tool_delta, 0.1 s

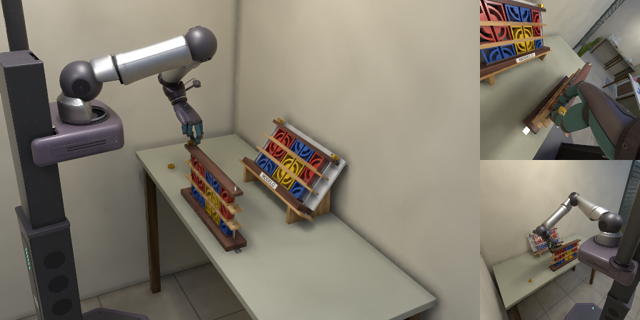R -142 733 1597, 1 100 1, 67 0 -74, 9, tips 20 38 122, 23 55 123, 8 69 127, -10 43 56, -22 42 50. Base. Camera 960, 2 45 89, 100 -4 0

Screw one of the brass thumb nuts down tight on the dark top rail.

R490501501500498502502t495496502i500506502m498493498r500500500l501500501 B500500500
